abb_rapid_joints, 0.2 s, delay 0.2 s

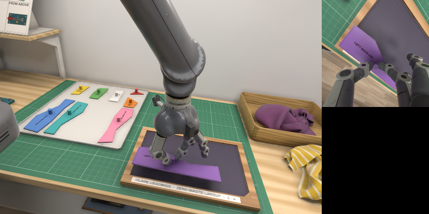R joints 79 29 4 115 -11 39 -30, 188 -482 84, 3 -4 -100, 57 -82 5, 8, tips 0 -16 175, 30 94 177, 0 15 177, -30 95 176. Torso joints 710. Camera -227 -450 485, 86 3 -50, 8 -99 8
MoveAbsJ [79.2,29.0,4.0,115.0,-11.3,38.9,-29.5], vmax, fine, tool0;
g_MoveTo 8.0;
Set_thumb [0.0,-16.2,175.3];
Set_index [30.3,94.4,176.6];
Set_middle [0.0,15.1,177.4];
Set_ring [-30.3,95.5,176.4];
Set_torso [709.9];

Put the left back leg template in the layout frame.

MoveAbsJ [78.9,29.9,3.8,115.2,-11.0,37.2,-28.7], vmax, fine, tool0;
g_MoveTo 0.0;
Set_thumb [0.0,-2.3,169.2];
Set_index [30.3,94.3,176.7];
Set_middle [0.0,-7.0,167.1];
Set_ring [-30.3,95.2,176.5];
